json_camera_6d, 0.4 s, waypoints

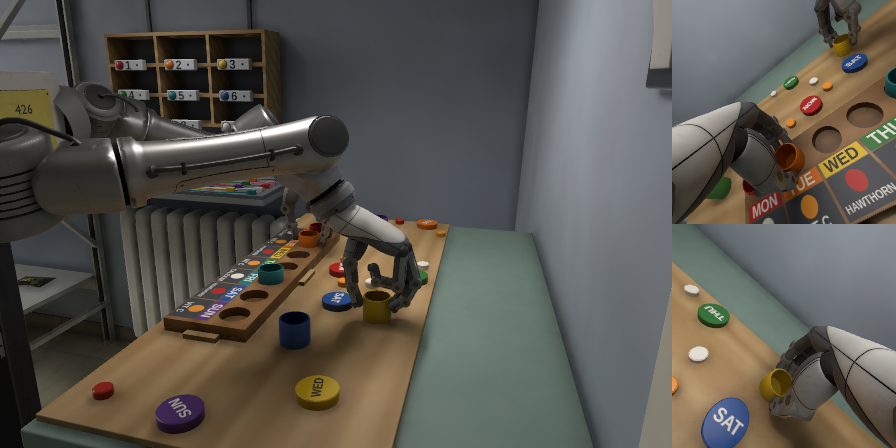R 63 108 719, 0 96 28, 99 4 -14, 37, tips 14 20 134, 25 75 135, 6 73 136, -11 44 72. L -54 21 991, 0 96 28, -96 -8 27, 38, tips 14 -23 134, 26 -78 136, 7 -77 135, -11 -47 60. Base. Camera 1208, 0 -96 -28
{"right": {"position": [0.063, 0.108, 0.719], "rotation": [0.141, -0.275, 0.951, 0.990, 0.039, -0.136], "gripper": 0.037, "thumb": [0.014, 0.020, 0.134], "index": [0.025, 0.075, 0.135], "middle": [0.006, 0.073, 0.136], "ring": [-0.011, 0.044, 0.072]}, "left": {"position": [-0.054, 0.021, 0.991], "rotation": [-0.285, 0.269, -0.920, -0.958, -0.080, 0.274], "gripper": 0.038, "thumb": [0.014, -0.023, 0.134], "index": [0.026, -0.078, 0.136], "middle": [0.007, -0.077, 0.135], "ring": [-0.011, -0.047, 0.060]}, "base": [0.000, 0.000, 0.000]}

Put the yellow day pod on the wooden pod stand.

{"right": {"position": [0.058, 0.095, 0.723], "rotation": [0.142, -0.275, 0.951, 0.990, 0.040, -0.136], "gripper": 0.020, "thumb": [0.015, 0.032, 0.132], "index": [0.025, 0.069, 0.134], "middle": [0.006, 0.071, 0.134], "ring": [-0.011, 0.044, 0.068]}, "left": {"position": [-0.050, -0.006, 0.989], "rotation": [-0.249, 0.271, -0.930, -0.969, -0.071, 0.238], "gripper": 0.051, "thumb": [0.013, -0.017, 0.135], "index": [0.026, -0.084, 0.136], "middle": [0.007, -0.085, 0.135], "ring": [-0.011, -0.045, 0.065]}, "base": [0.000, 0.000, 0.000]}
